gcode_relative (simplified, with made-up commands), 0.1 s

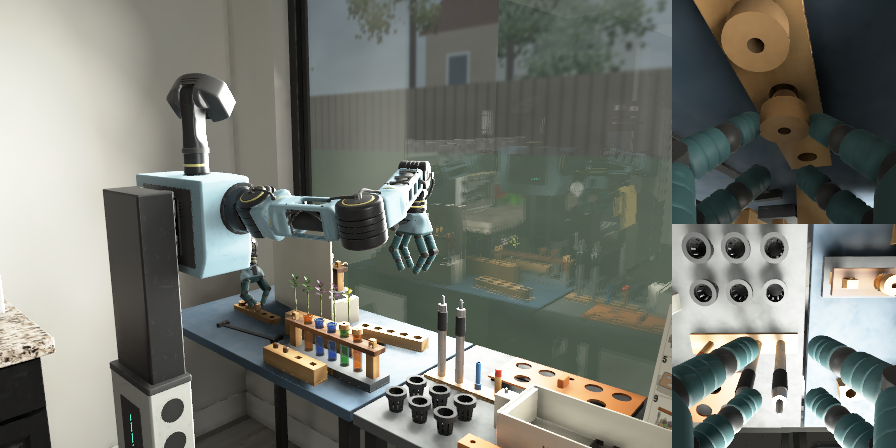R 383 -418 340, 0 1 -100, 0 100 1, 28, tips 18 -23 131, 19 22 131, -19 22 131, -19 -22 131. L 466 340 55, -14 -47 -87, 96 -29 0, 24, tips 18 20 130, 19 -20 131, -19 -16 129, -19 15 129. Base. Camera -636 -1184 673, 69 70 -18, 71 -71 -2

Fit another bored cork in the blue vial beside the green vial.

T1 G91 G1 X0.0 Y0.0 Z0.0 A0.0 B0.0 C0.0 S28.6
T2 G91 G1 X-8.5 Y-13.2 Z12.2 A0.0 B0.0 C0.0 S8.9
T2 M100 (ring) 0.0 -1.0 -0.2
